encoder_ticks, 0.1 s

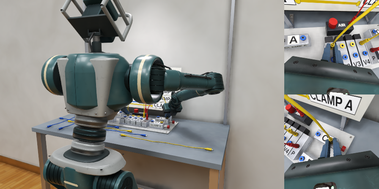R joints 83 38 -108 88 64 -24 28, 603 -104 68, 54 46 -70, 64 -77 0, 10. L joints 76 50 -100 106 32 -42 64, 558 169 69, 67 -25 -70, -34 -94 0, 10. Torso joints 411. Base. Camera -675 -526 462, 89 42 -19, 42 -91 -1
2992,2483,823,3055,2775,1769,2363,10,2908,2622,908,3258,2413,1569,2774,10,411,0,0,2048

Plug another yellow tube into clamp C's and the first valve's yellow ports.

2995,2483,823,3055,2779,1768,2361,20,2908,2623,910,3259,2413,1570,2774,20,411,0,0,2048
